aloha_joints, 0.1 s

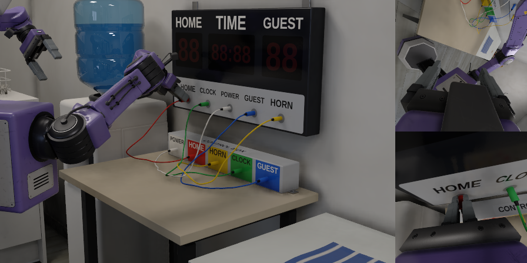R joints 123 23 54 61 56 79 51, 753 -300 1023, 64 -44 -63, -57 -82 0, 13. L joints 156 21 35 78 46 -103 42, 465 60 1150, -22 -67 -71, -19 -69 70, 94. Torso joints 601. Camera -1030 -910 1305, 93 29 -21, 30 -95 0
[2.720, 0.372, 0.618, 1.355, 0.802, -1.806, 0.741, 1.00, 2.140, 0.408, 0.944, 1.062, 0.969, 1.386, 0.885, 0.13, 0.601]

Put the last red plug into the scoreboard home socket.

[2.719, 0.371, 0.618, 1.354, 0.802, -1.806, 0.741, 1.00, 2.138, 0.405, 0.948, 1.053, 0.981, 1.394, 0.869, 0.26, 0.601]
